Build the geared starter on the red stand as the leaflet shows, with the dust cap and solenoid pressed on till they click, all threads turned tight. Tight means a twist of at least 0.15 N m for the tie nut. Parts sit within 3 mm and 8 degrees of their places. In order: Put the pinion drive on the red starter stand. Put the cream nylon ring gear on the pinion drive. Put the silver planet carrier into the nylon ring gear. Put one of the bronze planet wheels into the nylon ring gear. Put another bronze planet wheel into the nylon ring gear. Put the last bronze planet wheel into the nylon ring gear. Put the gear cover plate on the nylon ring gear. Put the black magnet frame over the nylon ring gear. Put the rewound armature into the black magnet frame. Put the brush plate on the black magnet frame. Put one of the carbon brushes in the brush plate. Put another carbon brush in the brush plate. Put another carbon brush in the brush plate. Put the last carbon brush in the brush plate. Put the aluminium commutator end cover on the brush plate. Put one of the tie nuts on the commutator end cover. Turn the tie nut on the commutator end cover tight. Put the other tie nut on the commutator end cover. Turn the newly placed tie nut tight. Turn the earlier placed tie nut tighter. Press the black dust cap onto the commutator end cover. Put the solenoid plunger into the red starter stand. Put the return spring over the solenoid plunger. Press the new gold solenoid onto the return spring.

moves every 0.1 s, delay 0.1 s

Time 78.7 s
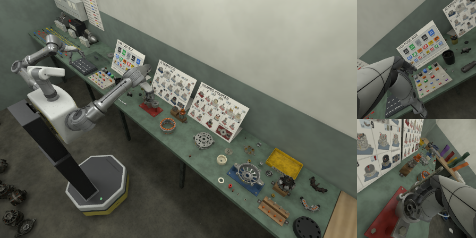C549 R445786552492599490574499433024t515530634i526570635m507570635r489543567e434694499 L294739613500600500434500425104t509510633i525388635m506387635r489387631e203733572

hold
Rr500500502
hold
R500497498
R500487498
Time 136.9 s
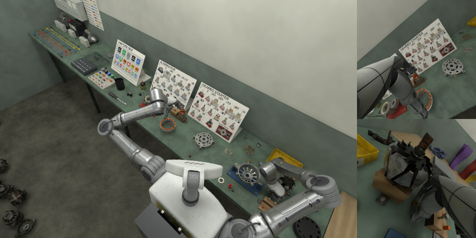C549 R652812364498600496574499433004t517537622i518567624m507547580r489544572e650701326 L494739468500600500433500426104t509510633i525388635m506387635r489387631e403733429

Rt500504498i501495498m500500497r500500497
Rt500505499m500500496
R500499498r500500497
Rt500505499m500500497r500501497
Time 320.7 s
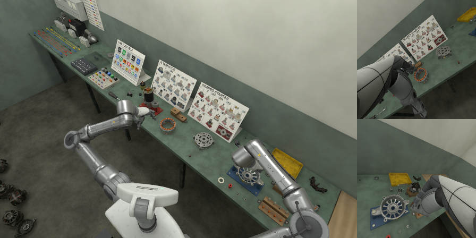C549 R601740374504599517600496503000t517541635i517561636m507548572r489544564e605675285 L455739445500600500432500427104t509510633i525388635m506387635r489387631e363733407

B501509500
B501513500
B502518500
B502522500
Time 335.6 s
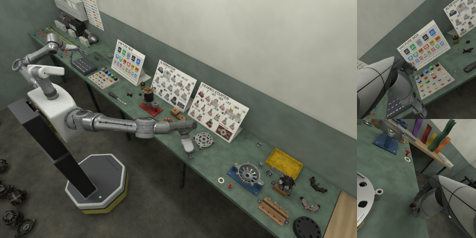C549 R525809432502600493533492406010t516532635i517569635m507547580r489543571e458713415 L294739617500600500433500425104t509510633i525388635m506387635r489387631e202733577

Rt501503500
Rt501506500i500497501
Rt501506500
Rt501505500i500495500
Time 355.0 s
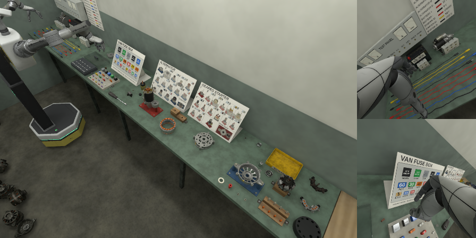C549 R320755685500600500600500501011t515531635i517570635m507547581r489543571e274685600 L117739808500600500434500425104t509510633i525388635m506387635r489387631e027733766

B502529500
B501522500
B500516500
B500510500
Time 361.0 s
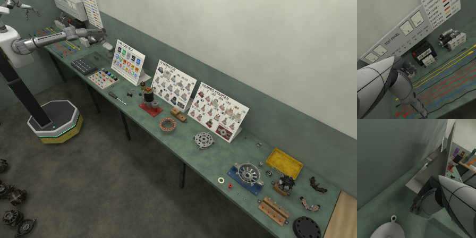C549 R331800733512599511581496441002t516538635i517564636m507547572r489544564e270712671 L107739817500600500434500425104t509510633i525388635m506387635r489387631e016733777

R500518498501500499500
R500511498
R500508498
R500507499
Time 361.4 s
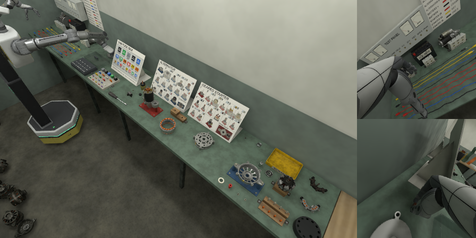C549 R332808733513598511580496441002t516538635i517564636m507547572r489544564e269718674 L107739817500600500434500425104t509510633i525388635m506387635r489387631e016733777

hold
hold
hold
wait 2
Rt500504499i500496499
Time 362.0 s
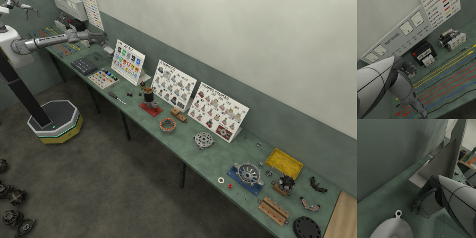C549 R332809733514598511580496441002t516538635i517564636m507547572r489544564e269719674 L107739817500600500434500425104t509510633i525388635m506387635r489387631e016733777

Rt500499500i500499500
Ri500501500
hold
Rt500499500i500501500
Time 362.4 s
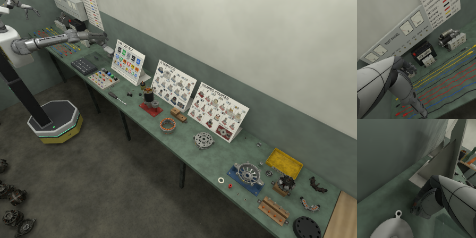C549 R332809733514598511580496441004t516536635i517565636m507547572r489544564e269719674 L107739817500600500434500425104t509510633i525388635m506387635r489387631e016733777

Ri500502500
Rt499495500i499505500
Rt499495500i499506500m500499503r500499503
Rm500500506r500499505
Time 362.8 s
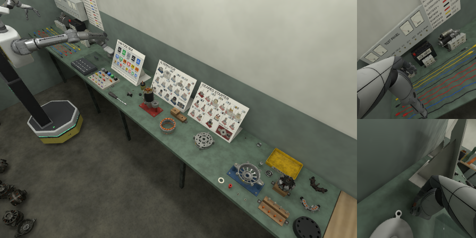C549 R332809733514598511580496441009t516533635i517568636m507547572r489544564e269719674 L107739817500600500434500425104t509510633i525388635m506387635r489387631e016733777

Rr500499505
Rm500500502r500500504
Ri500499499m500500502
Rm500500502
hold
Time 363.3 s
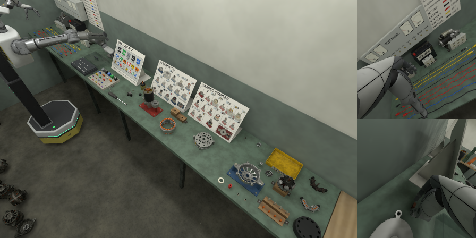C549 R332809733514598511580496441013t515530635i516571635m507547578r489543571e269719674 L107739817500600500434500425104t509510633i525388635m506387635r489387631e016733777

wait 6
R500496499
R500489499
R499484499
R499483498
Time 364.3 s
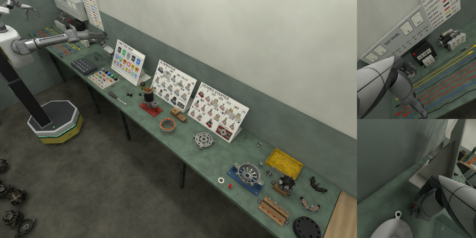C549 R332807734514598511580496441013t515530635i516571635m507547579r489543571e270718674 L107739817500600500434500425104t509510633i525388635m506387635r489387631e016733777

R500487498
hold
hold
hold
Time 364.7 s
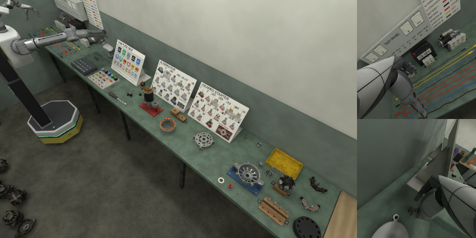C549 R332802733514598511580496441013t515530635i516571635m507547579r489543571e270715672 L107739817500600500434500425104t509510633i525388635m506387635r489387631e016733777

R500494499499497501500
R500490499497492502500
R500492499496488502500
R500497499495485503500t500502499
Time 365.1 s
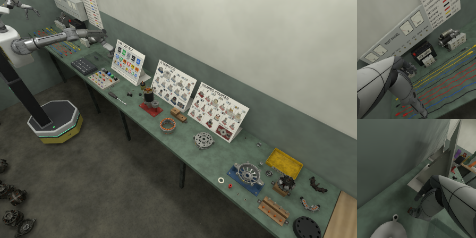C549 R332800734512599510584496446013t515530635i516571635m507547579r489543571e270713672 L107739817500600500434500425104t509510633i525388635m506387635r489387631e016733777

R501499500494483503500t500504499i500499500
R501500500494483502500t501507498i501496499m500500498r500500498
R500500500494483502500t500500501i500498500m500500501r500500501
R500500500493483501500t500501500i500498500m500500501r499500500
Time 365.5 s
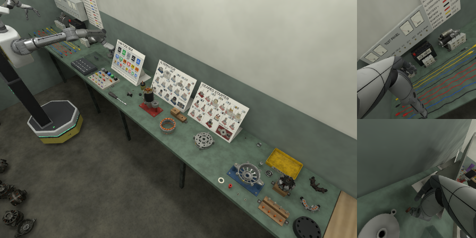C549 R332799734506600503595495468008t516534634i517570635m507547579r489543571e271712669 L107739817500600500434500425104t509510633i525388635m506387635r489387631e016733777

R500500499493483501500t500503499i500497499m500500498r500501498
R499500499494483501500t500498500i500500501m500500501r500500501
R499501500494483500500r500500501
R499501500494483499500
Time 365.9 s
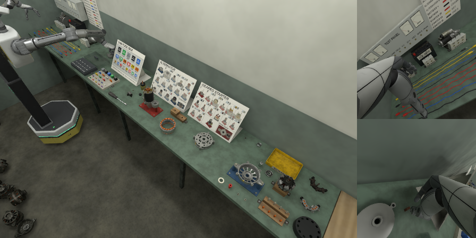C549 R332800734505600493600495494005t516536633i517567635m507547578r489544570e271711666 L107739817500600500434500425104t509510633i525388635m506387635r489387631e016733777

R500501500494483499500
R499501500494484499500
R499502500494484498500
R499502500494483498500
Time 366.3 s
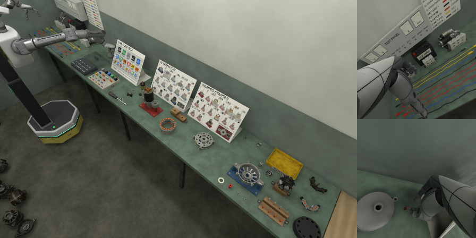C549 R332801734509598485598495521010t516532634i517569636m507547581r489544571e272711665 L107739817500600500434500425104t509510633i525388635m506387635r489387631e016733777

R498502499494483497500e500497499
R498501499494483497500
R499500500495484497500
R499501499496486497500
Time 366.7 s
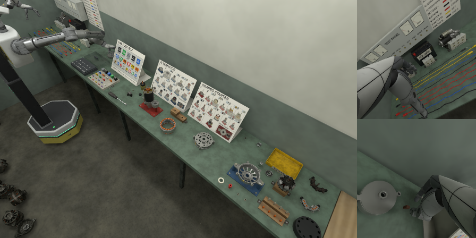C549 R332802734519596478587494549010t516532634i517569636m507547581r489544571e272709663 L107739817500600500434500425104t509510633i525388635m506387635r489387631e016733777

R499501498497489497500
R499500499498492498500
R499500499499496499500
hold
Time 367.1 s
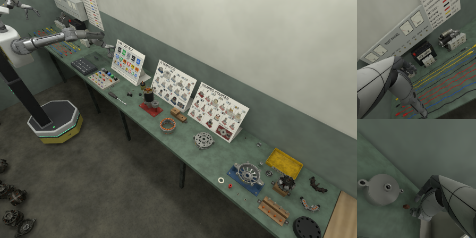C549 R332802734526594477579493561010t516532634i517569636m507547581r489544571e272709661 L107739817500600500434500425104t509510633i525388635m506387635r489387631e016733777

R499499499
hold
R500499499500499500500
R500502498500496500500
R499505498500492500500
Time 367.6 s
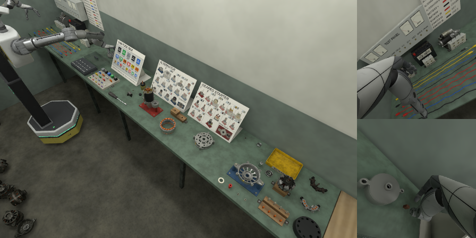C549 R332802734526594477578493562010t516532634i517569636m507547581r489544571e272709661 L107739817500600500434500425104t509510633i525388635m506387635r489387631e016733777

R499507498500490500500
R499508498501491500500
R499511498501494500500
R499513499501497500500
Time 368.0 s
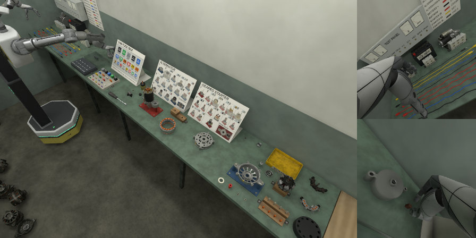C549 R332805734529594481569493572010t516532634i517569636m507547581r489544571e273710658 L107739817500600500434500425104t509510633i525388635m506387635r489387631e016733777

R499508499
hold
R500499498500500500500
Rt500502500i500496499
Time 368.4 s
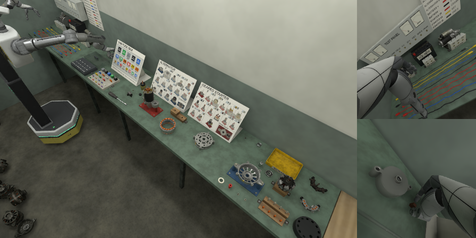C549 R332809734530594482567493574010t515532634i517569636m507547581r489544571e274712658 L107739817500600500434500425104t509510633i525388635m506387635r489387631e016733777

Rt501505500i501493499
Rt501505500
Rt501505500i500496500
R499499499t501504500i500497500
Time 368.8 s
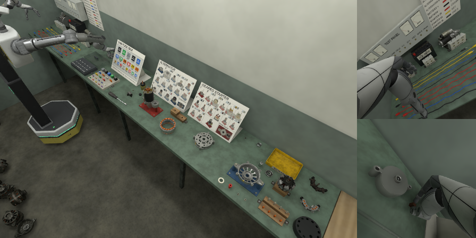C549 R332809734530594482567493574003t516536634i518563635m507547581r489544571e274712658 L107739817500600500434500425104t509510633i525388635m506387635r489387631e016733777

Rt501504500i500497500
Rt501504500i501496500
Rt500503499i500497499m500500499
Rt501505498i501495498m500500497r500500497
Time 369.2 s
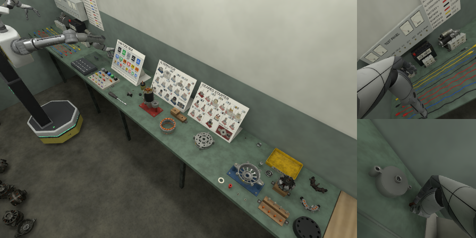C549 R332809734530594482567493574000t517539635i518561636m507547581r489544571e273712658 L107739817500600500434500425104t509510633i525388635m506387635r489387631e016733777

Rt500505498m500500496
Rt501507498i501494498r500500497
Rt501506499m500500497r500500497
Rm500500497r500500497
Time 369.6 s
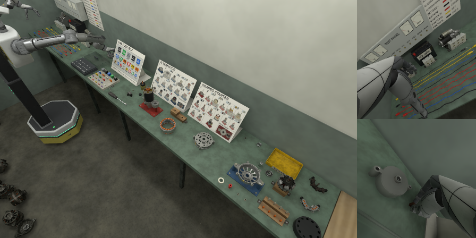C549 R332809734530594482567493574000t517540634i518560635m507547577r489544568e273712658 L107739817500600500434500425104t509510633i525388635m506387635r489387631e016733777

hold
Rm500500497r500501498
R499497499
R499484499
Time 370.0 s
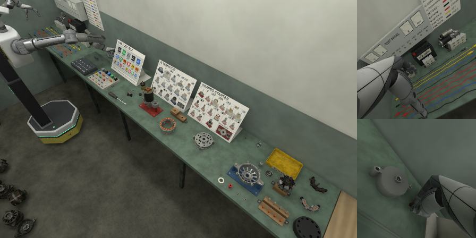C549 R332809734530594482567493574000t517540635i517560635m507547574r489544565e273712658 L107739817500600500434500425104t509510633i525388635m506387635r489387631e016733777

R499469498500502500500
R496457495500508500500
R492453491500513500500
R490458490500516500500
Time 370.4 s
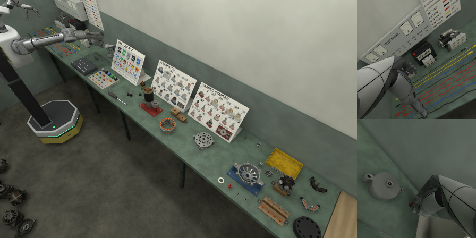C549 R331797733529594481571493570000t517540635i517560635m507547572r489545564e273705655 L107739817500600500434500425104t509510633i525388635m506387635r489387631e016733777

R491466489499519500500
R491473489499520500500
R490478489499520501500e493485511
R490481488499520501500
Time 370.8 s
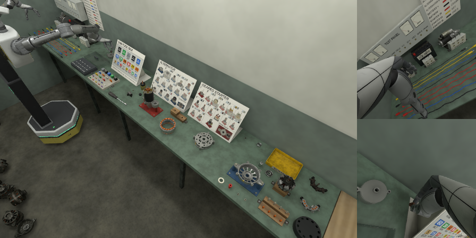C549 R327782729523594474587492549000t517540635i517560635m507547572r489545564e271696654 L107739817500600500434500425104t509510633i525388635m506387635r489387631e016733777

R490482488499520500500
R490484488499520500500
R491485488499519500500
R491486488499519500500
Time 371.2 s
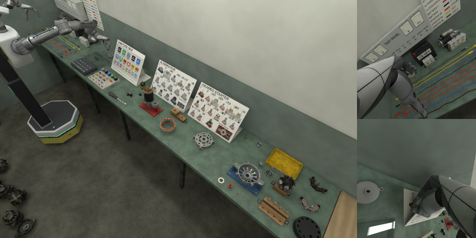C549 R322774724514594469597493521000t517540635i517560635m507547572r489545564e268691657 L107739817500600500434500425104t509510633i525388635m506387635r489387631e016733777

R490486488499520501500
R490486487499520501500
R491487487499520500500
R491487487499520500500
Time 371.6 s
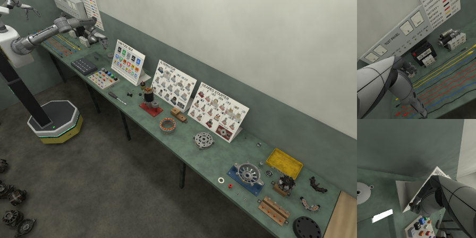C549 R317768719504594466599493492000t517540635i517560635m507547572r489545564e267688660 L107739817500600500434500425104t509510633i525388635m506387635r489387631e016733777

R491487487499520500500
R491486487499520500500
R491486487500519501500
R491486487500519501500
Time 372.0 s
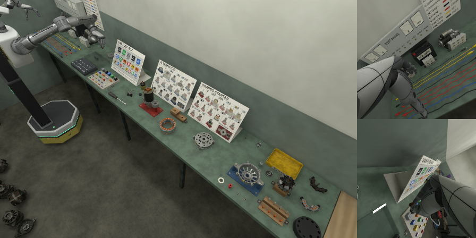C549 R313762713494594466593493463000t517540635i517560635m507547572r489545564e266687662 L107739817500600500434500425104t509510633i525388635m506387635r489387631e016733777

R491487486499520500500
R490487487499520500500
R490487487500520501500
R491487486500520501500
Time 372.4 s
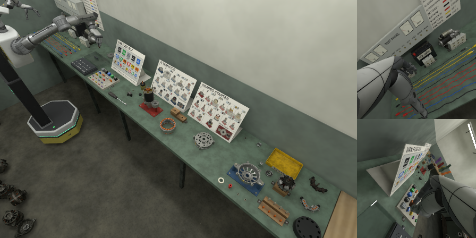C549 R308756708483594471576493435000t517540635i517560635m507547572r489545564e265686661 L107739817500600500434500425104t509510633i525388635m506387635r489387631e016733777

R491487486499519501500
R491486486499519500500e498497502
R490486486500520500500e496492501
R490486486500520501500e494489503
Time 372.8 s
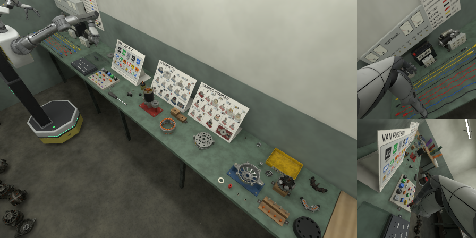C549 R304751703476594476557493418000t517540635i517560635m507547572r489545564e265685660 L107739817500600500434500425104t509510633i525388635m506387635r489387631e016733777

R491487486500520501500e492486505
R491487486500520500500t501507498i501494499m500501499e491484505
R491486487500519500500e491485503
R491487488500516501500e493488503
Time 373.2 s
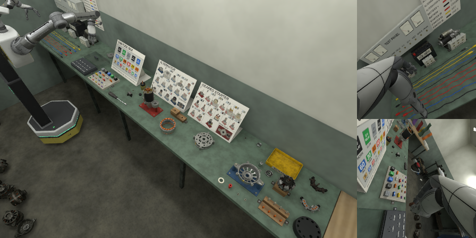C549 R299745698470594485530494405000t517540635i517560635m507547572r489545564e262678660 L107739817500600500434500425104t509510633i525388635m506387635r489387631e016733777

R493490489500514501500e494491502
R495493491500511500500e497495501
R496496494500507500500e499498499
R497498496e500500501
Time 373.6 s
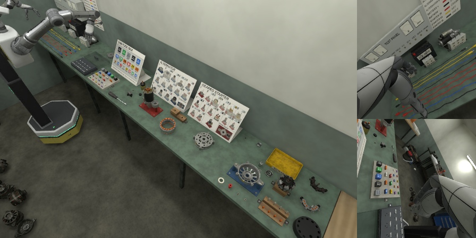C549 R296741694467594492509494401000t517540635i518560636m507548571r489545564e259672659 L107739817500600500434500425104t509510633i525388635m506387635r489387631e016733777

R499499497500501500500
hold
hold
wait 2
B500497500
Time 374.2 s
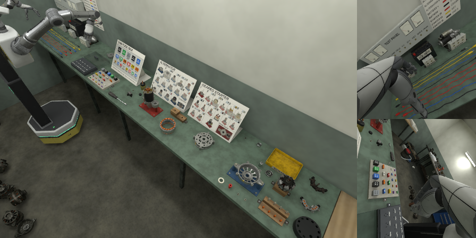C549 R295740694467594493506494400000t517540635i518560636m507548571r489545564e259672658 L107739817500600500434500425104t509510633i525388635m506387635r489387631e016733777

B500492500
B500486500
B500481500
B500475500
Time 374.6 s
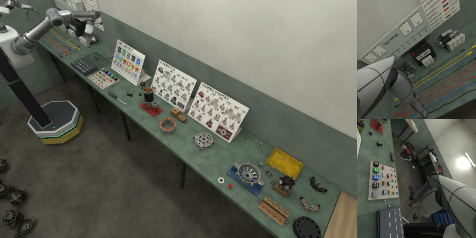C549 R297740692467594492506494400000t517540635i518560636m507548571r489545564e261672656 L109739815500600500434500425104t509510633i525388635m506387635r489387631e019733775

B500470499
B500465499
B500460500
B500455500
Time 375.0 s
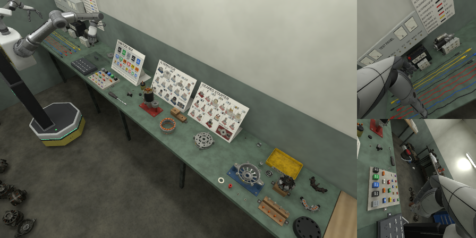C549 R307740683467594493506494400000t517540635i518560636m507548571r489545564e271672647 L120739807500600500434500425104t509510633i525388635m506387635r489387631e028733766

B500450499
B500446499
B500443499
B500440499
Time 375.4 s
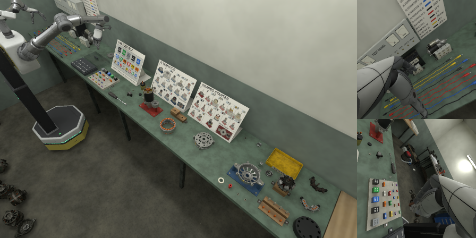C549 R324740668467594493506494400000t517540635i518560636m507548571r489545564e287672632 L136739792500600500433500425104t509510633i525388635m506387635r489387631e045733752

B500436499
B500433499
B500432499
B500430499
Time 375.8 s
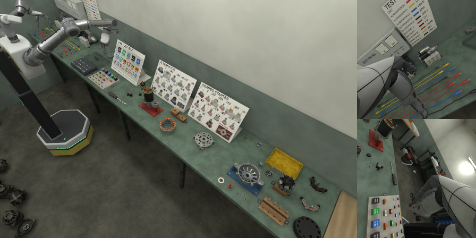C549 R344740649467594493505494400000t517540635i518560636m507548571r489545564e308672613 L157739774500600500433500426104t509510633i525388635m506387635r489387631e066733734

B499429499
B499428499
B500427499
B500427499
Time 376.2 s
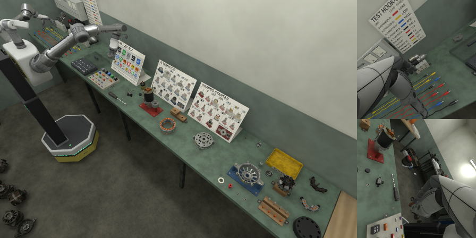C549 R368740627467594493505494400000t517540635i518560636m507548571r489545564e331672592 L181739752500600500433500426104t509510633i525388635m506387635r489387631e090733713

B500428499
B500429499
B500430499
B500431499
